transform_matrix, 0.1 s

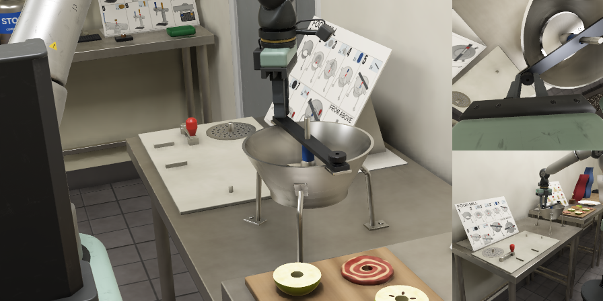R 304 -483 996, 0 0 -100, -86 52 0, 25. Base. Camera -955 -29 1434, 90 -24 -36, -29 -96 -7
matrix: -0.518 -0.855 0.000 0.304 -0.855 0.518 -0.004 -0.483 0.003 -0.002 -1.000 0.996; gripper: 0.025
base: 0.000 0.000 0.000

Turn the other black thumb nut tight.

matrix: -0.850 -0.527 -0.001 0.304 -0.527 0.850 -0.003 -0.482 0.003 -0.002 -1.000 0.996; gripper: 0.019
